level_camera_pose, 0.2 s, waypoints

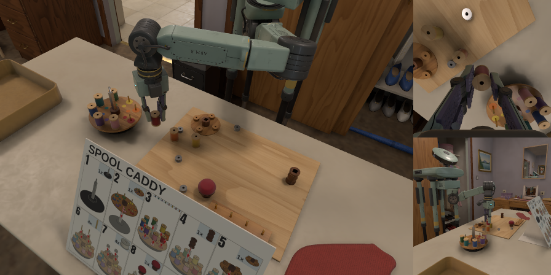R -127 590 633, 0 100 0, -91 0 -41, 26. Base. Camera 709, 4 73 68, 100 -5 0
R468647408500600500409500459026 B500500500

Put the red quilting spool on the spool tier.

R457646414500600500408500461019 B499500500
